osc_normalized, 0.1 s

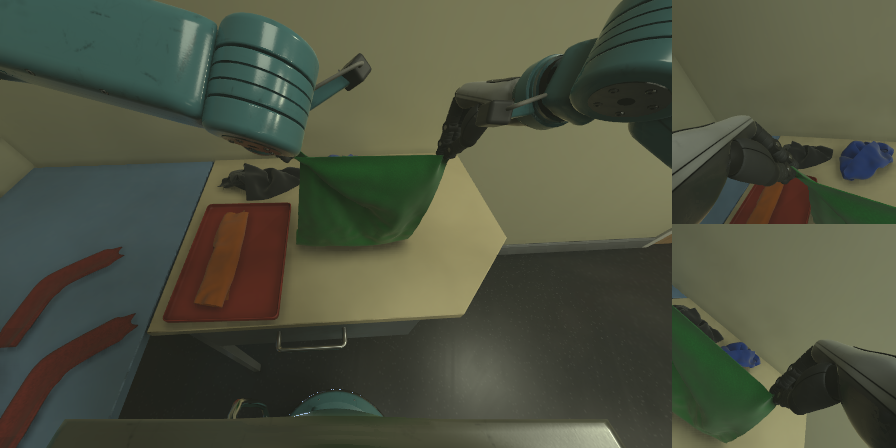R 473 -175 1129, 17 11 -98, 98 8 17, 0, tips 13 45 123, 22 49 125, 3 47 126. L 473 75 1128, 39 -21 -90, -69 -71 -14, 0, tips 14 -46 124, 23 -51 126, 4 -44 123. Base. Head 0 52. Camera 142 0 1360, 62 0 -78, 0 -100 0

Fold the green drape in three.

[0.007, 0.000, -0.046, 0.000, 0.000, 0.000, 1.00, 0.000, 0.000, 0.000, 0.000, 0.000, 0.000, 0.000, 0.000, 0.000, 0.007, -0.001, -0.047, 0.000, 0.000, 0.000, 1.00, 0.000, 0.000, 0.000, 0.000, 0.000, 0.000, 0.000, 0.000, 0.000, 0.000, 0.000, 0.000, 0.000, 0.000]
